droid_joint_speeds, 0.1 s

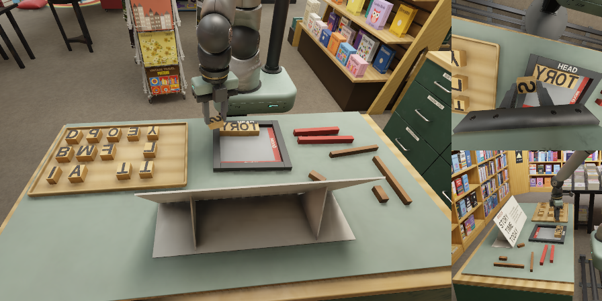R joints 23 4 1 136 0 40 -38, 345 -119 90, 0 0 -100, -29 96 0, 39. Torso joints 517. Camera 896 -152 498, -71 8 -70, 10 100 2

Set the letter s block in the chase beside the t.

[-0.36, -0.17, 0.10, 0.23, 0.01, -0.13, 2.45, 0.73, 0.000]
